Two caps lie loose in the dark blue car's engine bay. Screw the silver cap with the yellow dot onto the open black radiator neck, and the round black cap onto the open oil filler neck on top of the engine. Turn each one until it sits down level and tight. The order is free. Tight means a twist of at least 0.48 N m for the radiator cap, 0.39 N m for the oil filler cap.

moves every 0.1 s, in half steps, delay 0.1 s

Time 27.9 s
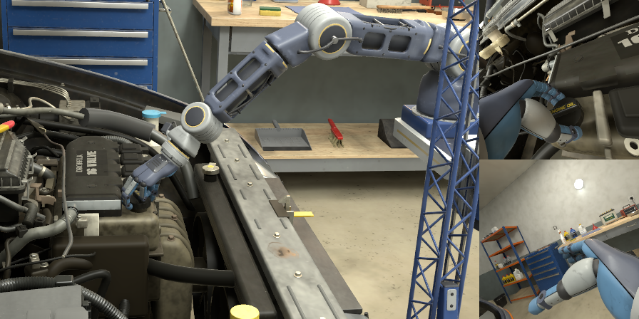C518 R660597826401509511508471595081t513490603i518589604m503590605r489590602e725526794 L453655653477595521571502570049t513493604i520431605m505432605r491463547e547563676

Lt500503500i500495500m500495500r500502505
Lt499500500i500495500r500502506
L500496500502500502500t500501500i501494499m500497500r500501505
L496488504507502505500i501493499
L493480509513504513500i501493499r500500502
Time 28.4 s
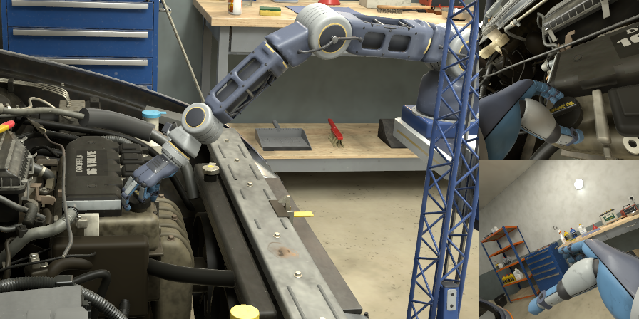C518 R660597826401509511508471595081t513490603i518589604m503590605r489590602e725526794 L453655654476594523572501570059t512497605i519427605m505425605r492466554e547562676

L495476510524506522500i502492499
L497478514533508527500i503491499m501498500e527502445
L508490517530510525500i503490499e525508448
L514496521526508522500e517504468
L516500527515504513500i501496500e506492495
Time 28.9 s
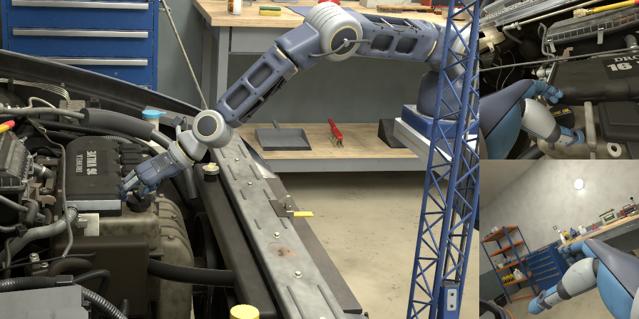C518 R660597826401509511508471595081t513490603i518589604m503590605r489590602e725526794 L453651658461580545576500565064t513498605i521419605m505423605r491466555e552561667

L518500524i499503501e495480516
L520498524i499505501
L524498518i499505500
L527500512m500504500
L530500501i500501500m500507500
